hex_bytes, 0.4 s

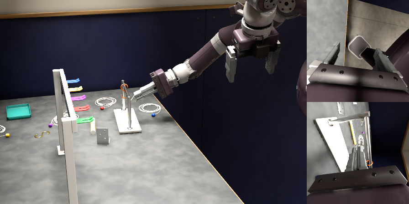R -61 520 1461, -90 40 -18, -39 -92 -8, 2. L 240 298 1008, 5 90 43, 97 -15 19, 94. Base. Camera 1532, 0 35 94, 100 1 0

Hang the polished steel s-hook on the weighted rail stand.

7FF8B68A1800800800F50800800800800800800000800800800
